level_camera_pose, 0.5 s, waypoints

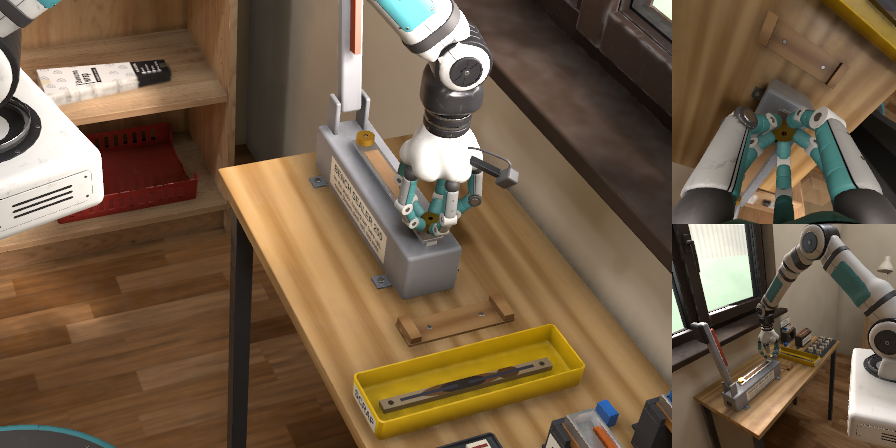R 197 934 1166, 0 100 0, -100 0 4, 21, tips 0 -18 145, 18 -6 145, 11 15 145, -11 15 145, -18 -5 145. Base. Camera 1051, 5 63 77, 100 -7 0
R549733541500600500400500504021t500500500i500500500m500500500r500500500l500500500 B500500500

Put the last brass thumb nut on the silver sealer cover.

R549735541500600500400500504006t500514492i481507489m488484489r513485489l520504489
